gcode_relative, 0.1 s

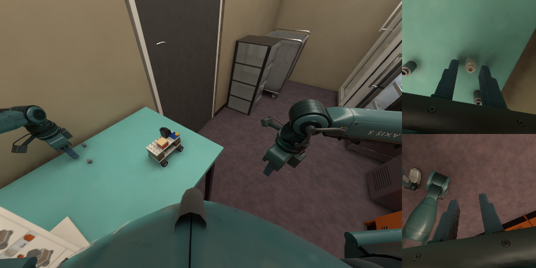R 320 -242 113, 0 -1 -100, 56 -83 1, 30. L 484 534 24, 0 0 -100, 59 81 0, 31. Base. Head -3 46. Camera 110 -4 500, 70 -4 -72, -5 -100 0

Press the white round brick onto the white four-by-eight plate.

T2 G91 G1 X0.0 Y0.0 Z0.0 A0.0 B0.0 C0.0 S0.0
